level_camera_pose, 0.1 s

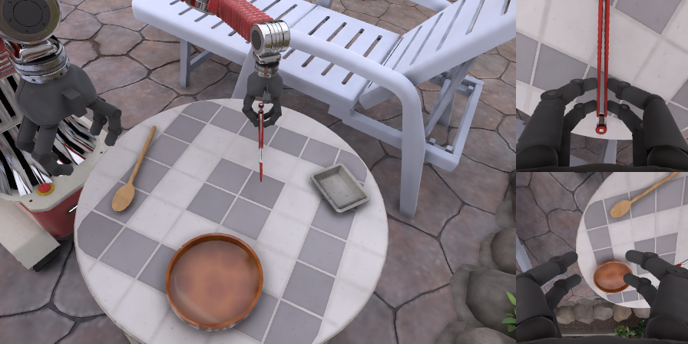R -244 427 371, 0 100 0, 59 0 81, 62, tips 18 -39 141, 18 39 141, -18 39 141, -18 -39 141. L 64 660 721, 0 100 -9, -100 0 1, 7, tips 18 12 144, 18 -12 144, -18 -12 144, -18 12 145. Camera 1092, 7 78 63, 100 -8 0
R439607343500600500559500581062t500500500i500500500m500500500r500500500 L516665430500600491400500501007t500500500i500500500m500500500r500500500

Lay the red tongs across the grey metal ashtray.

R439607343500600500559500581045t500509490i500490490m500490490r500510490 L525665424502600490401500488000t500480489i500528484m500535478r500464477
